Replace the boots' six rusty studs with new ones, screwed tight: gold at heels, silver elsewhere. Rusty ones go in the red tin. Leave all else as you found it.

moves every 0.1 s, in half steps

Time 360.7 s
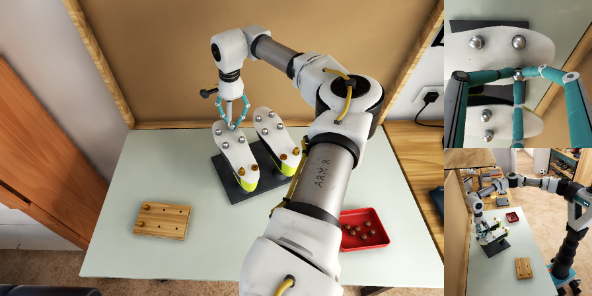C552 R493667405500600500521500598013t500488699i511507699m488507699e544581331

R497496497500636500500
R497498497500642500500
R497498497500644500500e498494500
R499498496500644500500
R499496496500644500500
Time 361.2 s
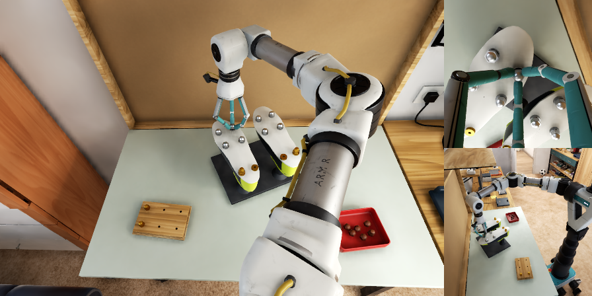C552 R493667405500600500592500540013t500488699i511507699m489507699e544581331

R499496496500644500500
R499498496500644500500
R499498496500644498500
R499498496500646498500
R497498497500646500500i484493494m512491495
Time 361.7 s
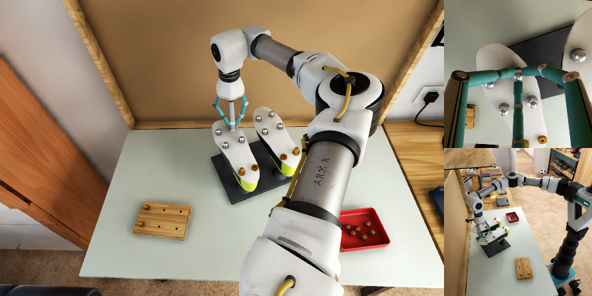C552 R493667405500600500584500446013t500488699i512506699m489507699e543580331

R497498497500646500500e498498500
R499496496500644500500
R497496497500644500500
R497496497500644500500
R497498497500644500500e496492501
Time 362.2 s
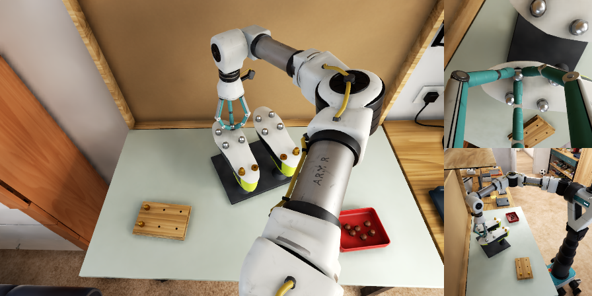C552 R494667405500600500503500400013t500487699i511506699m489506699e543579331

R497498497500644500500
R497498497500644500500
R497498497500644500500
R497498497500646500500
R497498497500646500500
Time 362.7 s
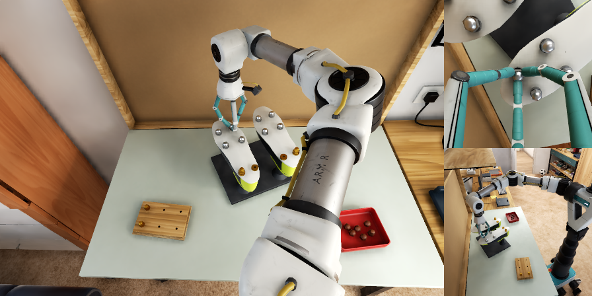C552 R494667405500600500419500441013t500487699i511506699m489506699e543578332

R497498497500646500500
R497498497500644500500
R497498497500644500500
R497498497500644500500e495494503
R497498497500638500500
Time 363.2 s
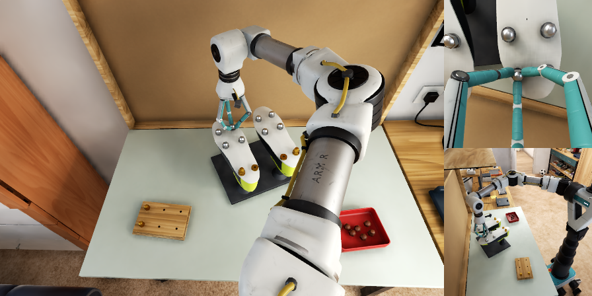C552 R493667405500600500406500534013t500487699i510506699m488506699e543577332

R497498497500602500500
hold
hold
hold
hold
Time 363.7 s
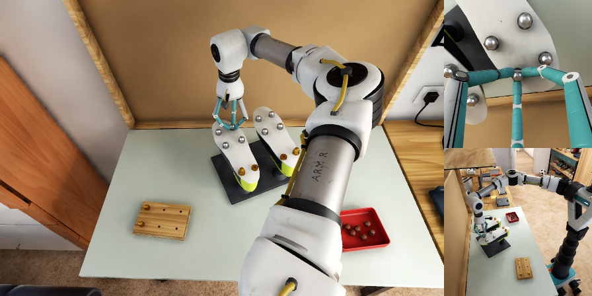C552 R493667404500600500423500564013t500487699i510507699m488506699e542576332

hold
R500498498500496500500t500508498i490495496m511495496
R498498499500492500500t500503499i497498499m504498499
R498498499500478500500t500499500i501500500m499500500
R497498497500460500500t500499500i501501500m499501500
R499498496500426500500t500498500i502501500m498501500
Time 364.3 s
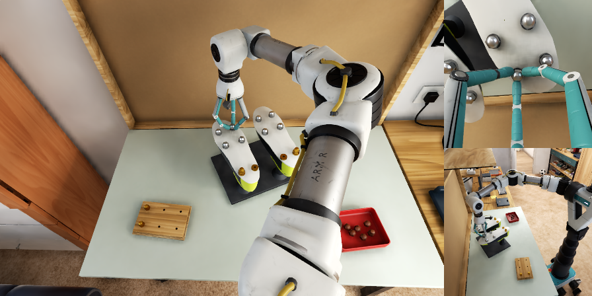C552 R493667405500600500417500556016t500485699i511507699m486506699e542576332

R499498496500392500500t500498500i502501500m498502500
R500496498502368500500t500497500i503501500m498502500
R500496498502356500500i502501500
R500496498500352500500
R499498496500350500500i502501500
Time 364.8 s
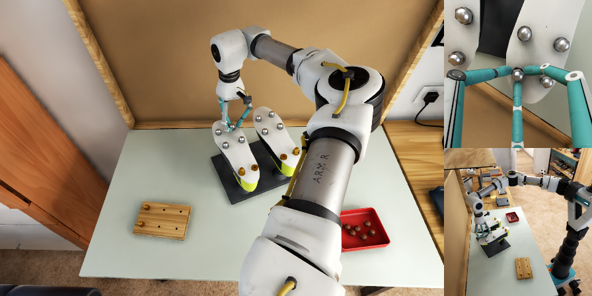C552 R493667405500600500403500477022t500482699i514509699m484508699e543578332

R498498499500350500500m500501500e497506503
R497498497500350500500t500499500
R498496499500350500500i501500500
R499496496500350500500
R499498496502350500500
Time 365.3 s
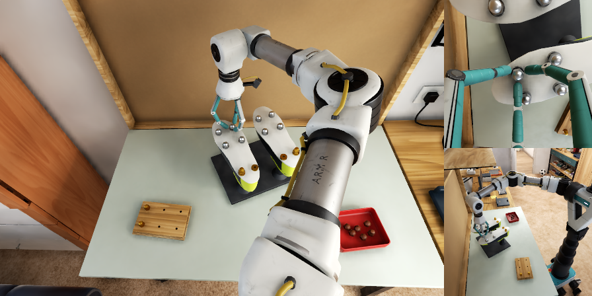C552 R493667405500600499467499405025t500481699i516509699m484509699e543579332

R499498496502350500500
R498496499502350500500
R498496499500350500500e498504500
R500498498500350500500
R499498496500350500500
